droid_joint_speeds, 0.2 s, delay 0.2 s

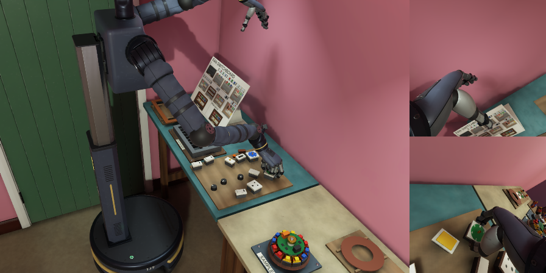R joints 26 43 -47 74 12 -66 89, 545 -428 834, 0 0 -100, 59 -81 0, 36, tips 15 21 124, 24 72 125, 6 72 125, -10 40 63, -21 40 57. L joints 103 1 -69 68 60 -98 61, 607 -65 1371, 0 0 -100, -100 0 0, 96, tips 15 12 123, 21 -106 124, 4 -106 125, -13 -107 122, -28 -104 102. Torso joints 860. Base. Camera -242 -1384 1853, 35 74 -57, 91 -41 3

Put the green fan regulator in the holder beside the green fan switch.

[0.03, 0.19, 0.04, 0.37, 0.14, -0.27, -0.04, 0.78, -0.007, -0.033, 0.024, 0.001, 0.021, 0.009, 0.001, 0.021, 0.011, 0.000, 0.000, -0.013, -0.003, -0.001, -0.006, 0.00, 0.00, 0.00, 0.00, 0.00, 0.00, 0.00, 0.00, 0.000, 0.000, 0.000, 0.000, 0.000, 0.000, 0.000, 0.000, 0.000, 0.000, 0.000, 0.000, 0.000, 0.000, 0.000, 0.001, 0.000, 0.000, 0.00]
